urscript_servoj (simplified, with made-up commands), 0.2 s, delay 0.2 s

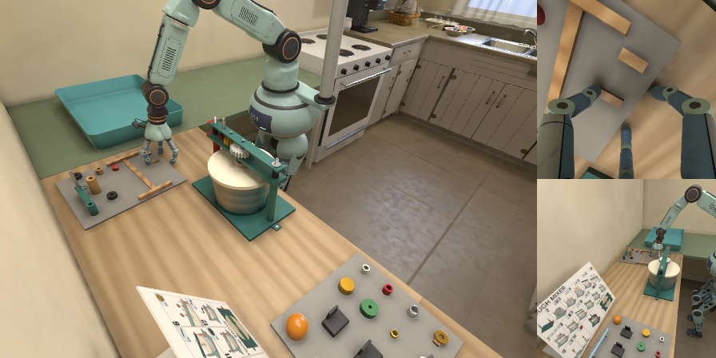R joints 7 49 98 4 20 166, 529 -63 19, 11 0 -99, -99 -6 -11, 80, tips 0 -49 150, 41 24 146, -41 23 146. Torso joints 306. Base. Camera 828 817 661, -55 -53 -64, -74 67 7
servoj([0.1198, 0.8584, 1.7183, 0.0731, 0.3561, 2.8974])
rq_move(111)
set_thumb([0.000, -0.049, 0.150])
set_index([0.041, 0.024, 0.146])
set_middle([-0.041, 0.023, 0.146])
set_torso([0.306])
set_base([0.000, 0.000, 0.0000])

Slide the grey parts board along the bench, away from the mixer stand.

servoj([0.1326, 0.7944, 1.9112, 0.1104, 0.2422, 2.8449])
rq_move(139)
set_thumb([0.000, -0.043, 0.150])
set_index([0.040, 0.023, 0.146])
